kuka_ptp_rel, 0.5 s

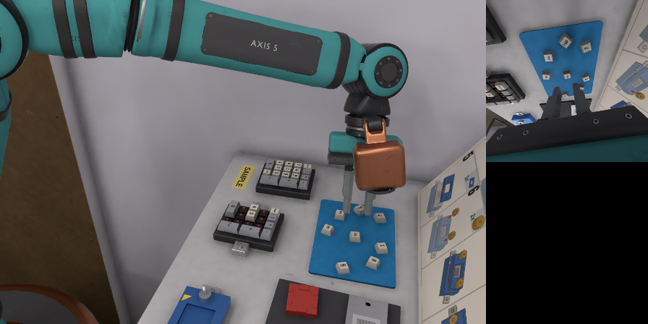R joints -14 17 90 -21 82 115, 788 97 68, -5 -37 -93, 99 -12 -1, 23. Camera 623 -497 566, -4 82 -57, 100 3 -1

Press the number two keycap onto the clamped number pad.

PTP_REL {A1 0.47, A2 0.22, A3 1.22, A4 -0.16, A5 -1.49, A6 0.10}
